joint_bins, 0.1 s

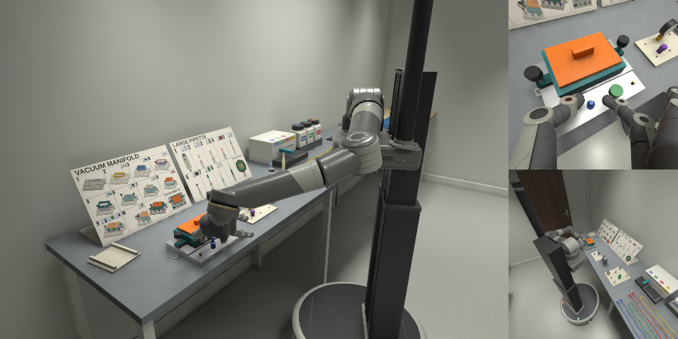R joints -91 100 -75 73 28 79 154, 540 369 872, 36 -57 -74, -82 -57 4, 30, tips 0 -28 176, 30 123 158, 0 26 178, -30 123 159. Torso joints 882. Base. Camera 171 1300 1467, 22 -91 -34, -97 -23 -1

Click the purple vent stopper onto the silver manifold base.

121 123 129 148 134 116 121 52 128 128 128 128 128 128 128 128 128 128 129 127 128 128 128 128
